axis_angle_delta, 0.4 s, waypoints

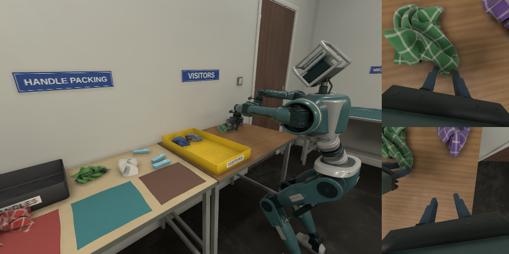R 554 -207 912, 17 5 -98, 26 -97 -1, 40. L 633 -34 802, 26 -14 -96, -44 -90 1, 36. Base. Camera -278 1157 1287, 75 -58 -30, -62 -79 -2

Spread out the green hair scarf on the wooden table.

right position: 0.0 0.0 0.0
left position: 0.2 -0.1 -1.0; rotation: -0.64 0.14 0.76 0.3
base: 0.0 0.0 0.0
